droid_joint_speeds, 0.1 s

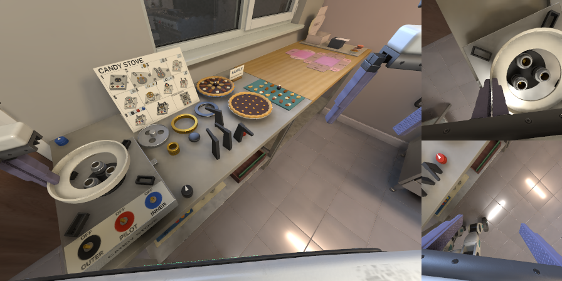R joints 123 73 -93 110 -70 114 -120, 360 -370 282, 0 0 -100, -34 -94 0, 128. L joints 107 88 -98 120 95 -98 -125, 341 408 142, 0 1 -100, 38 -93 -1, 5. Torso joints 388. Base. Camera 148 -5 494, 65 -5 -76, -7 -100 0

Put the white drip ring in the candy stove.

[0.00, 0.00, 0.00, 0.01, 0.00, 0.00, 0.01, 0.00, -0.14, 0.15, -0.07, 0.03, -0.06, 0.26, -0.13, 1.00, 0.000, 0.000, 0.000, 0.00]
